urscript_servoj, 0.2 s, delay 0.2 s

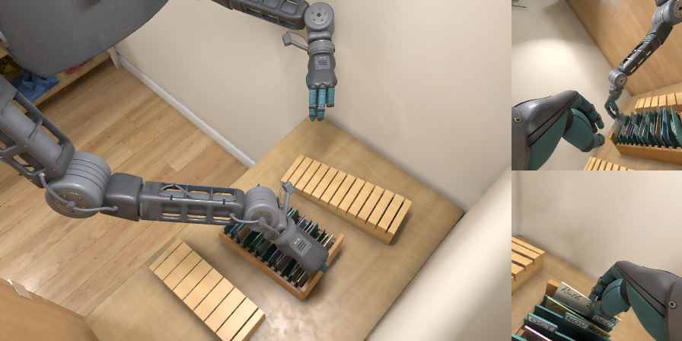R joints 20 -1 -48 64 -15 -45 58, 535 51 139, 6 14 -99, 100 5 7, 0, tips 15 41 124, 24 53 125, 6 53 125, -10 43 56. L joints -36 12 25 118 90 -63 -80, 331 287 292, 35 -37 -86, -60 62 -51, 8, tips 15 -35 124, 24 -58 125, 6 -58 125, -10 -40 66. Torso joints 748. Base. Camera 693 -222 1063, -40 33 -86, 71 70 -7
servoj([0.3440, -0.0092, -0.8388, 1.1172, -0.2589, -0.7822, 1.0116]) # right
rq_move(255) # right
set_thumb([0.015, 0.041, 0.124]) # right
set_index([0.024, 0.053, 0.125]) # right
set_middle([0.006, 0.053, 0.125]) # right
set_ring([-0.010, 0.043, 0.056]) # right
servoj([-0.6310, 0.2164, 0.4305, 2.0518, 1.5684, -1.0938, -1.4011]) # left
rq_move(233) # left
set_thumb([0.015, -0.035, 0.124]) # left
set_index([0.024, -0.058, 0.125]) # left
set_middle([0.006, -0.058, 0.125]) # left
set_ring([-0.010, -0.040, 0.066]) # left
set_torso([0.748])
set_base([0.000, 0.000, 0.0000])

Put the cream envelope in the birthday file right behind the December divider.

servoj([0.4237, -0.0786, -0.9676, 0.9587, -0.3633, -0.8492, 1.1699]) # right
rq_move(254) # right
set_thumb([0.015, 0.051, 0.121]) # right
set_index([0.022, 0.048, 0.123]) # right
set_middle([0.005, 0.048, 0.123]) # right
set_ring([-0.010, 0.042, 0.056]) # right
servoj([-0.6302, 0.2157, 0.4296, 2.0490, 1.5690, -1.0938, -1.4037]) # left
set_torso([0.749])
